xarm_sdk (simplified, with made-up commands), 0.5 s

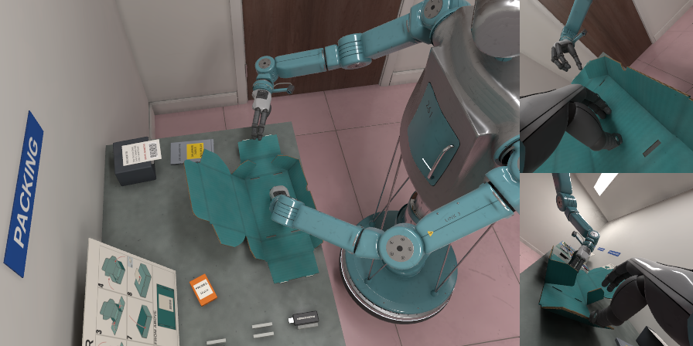R 531 -229 81, 24 65 -72, 24 68 70, 50, tips 13 11 125, 21 76 125, 4 76 125. L 512 14 18, 6 -1 -100, -2 100 -1, 42, tips 15 -18 124, 21 -75 126, 4 -75 125. Base. Camera 647 650 1211, -7 -55 -84, -99 16 -2
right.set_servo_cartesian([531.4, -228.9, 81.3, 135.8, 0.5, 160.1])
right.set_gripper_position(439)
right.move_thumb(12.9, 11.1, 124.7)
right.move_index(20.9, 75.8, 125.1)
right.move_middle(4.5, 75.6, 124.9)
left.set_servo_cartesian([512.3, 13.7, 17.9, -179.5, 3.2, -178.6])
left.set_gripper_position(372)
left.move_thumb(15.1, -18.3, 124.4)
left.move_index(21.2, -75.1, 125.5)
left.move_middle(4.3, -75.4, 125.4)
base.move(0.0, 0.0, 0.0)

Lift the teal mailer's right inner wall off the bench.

right.set_servo_cartesian([533.6, -256.5, 48.7, 137.8, 1.7, 156.8])
right.set_gripper_position(343)
right.move_thumb(17.5, 21.6, 124.2)
right.move_index(21.2, 75.9, 125.3)
right.move_middle(4.5, 75.5, 124.9)
left.set_servo_cartesian([510.6, 15.5, 5.0, -180.2, 2.9, -178.5])
left.set_gripper_position(365)
left.move_thumb(16.1, -22.3, 124.4)
left.move_index(21.2, -81.1, 125.8)
left.move_middle(4.3, -75.6, 125.4)
base.move(0.0, 0.1, 0.0)
